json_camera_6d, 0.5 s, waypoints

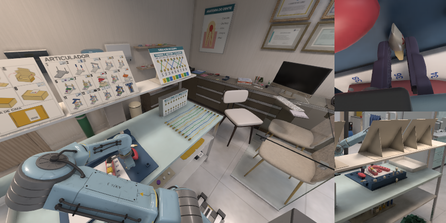R -238 325 696, 1 84 54, 58 43 -69, 16. Base. Camera 696, 0 -83 -56
{"arm": {"position": [-0.238, 0.325, 0.696], "rotation": [0.815, -0.320, 0.482, 0.579, 0.431, -0.692], "gripper": 0.016}, "base": [0.000, 0.000, 0.000]}

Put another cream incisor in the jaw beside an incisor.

{"arm": {"position": [-0.228, 0.326, 0.695], "rotation": [0.989, -0.088, 0.116, 0.145, 0.514, -0.846], "gripper": 0.000}, "base": [0.000, 0.000, 0.000]}
